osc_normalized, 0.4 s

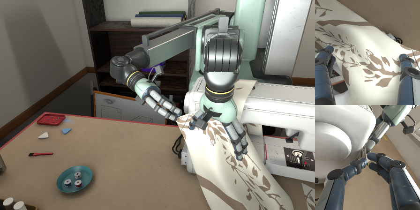R 155 550 225, -82 45 -34, 24 83 50, 0, tips 0 -9 145, 12 7 147, -12 9 146. L 42 601 193, -2 -22 -97, 87 -48 9, 126, tips 0 74 146, 12 -74 147, -12 -74 147. Camera 60 1096 573, 23 -84 -50, -97 -24 -4

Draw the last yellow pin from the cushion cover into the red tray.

[0.000, 0.000, 0.000, 0.000, 0.000, 0.000, 1.00, 0.000, 0.004, 0.002, 0.000, -0.005, 0.000, 0.000, -0.001, 0.004, 0.000, 0.000, 0.000, 0.000, 0.000, 0.000, -1.00, 0.000, 0.004, -0.006, 0.000, 0.000, 0.000, 0.000, 0.000, 0.000]
